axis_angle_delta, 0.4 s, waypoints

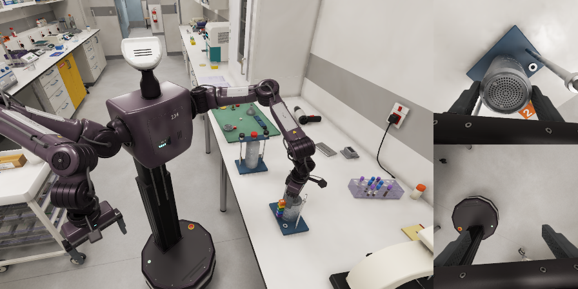R 323 -378 314, 0 0 -100, 0 -100 0, 110. L 572 291 133, 0 0 -100, 13 -99 0, 75. Base. Camera 791 -393 901, -57 57 -59, 71 70 -1

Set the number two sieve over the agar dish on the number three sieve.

right position: 0.0 0.0 0.0; rotation: -0.89 -0.46 0.01 0.1
left position: 0.0 0.0 -0.1; rotation: 0.07 0.03 -1.00 0.5; gripper: 8.7
base: 0.0 0.0 0.0
